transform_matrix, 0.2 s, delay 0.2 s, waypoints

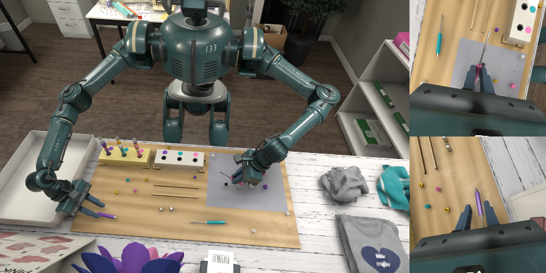R 598 -290 854, 6 56 -82, 99 -11 0, 28. L 464 183 905, 0 -45 -89, -100 0 0, 12. Base. Camera 886 74 1647, -64 -2 -77, -6 100 3
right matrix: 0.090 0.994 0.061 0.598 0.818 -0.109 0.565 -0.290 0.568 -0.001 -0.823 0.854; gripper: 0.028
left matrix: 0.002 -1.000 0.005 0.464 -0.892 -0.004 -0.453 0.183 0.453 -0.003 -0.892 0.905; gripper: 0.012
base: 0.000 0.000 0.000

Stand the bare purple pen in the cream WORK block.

right matrix: 0.091 0.994 0.061 0.598 0.818 -0.109 0.564 -0.290 0.568 -0.001 -0.823 0.855
left matrix: 0.005 -1.000 -0.001 0.396 -0.541 -0.002 -0.841 0.088 0.841 0.004 -0.541 0.928; gripper: 0.008
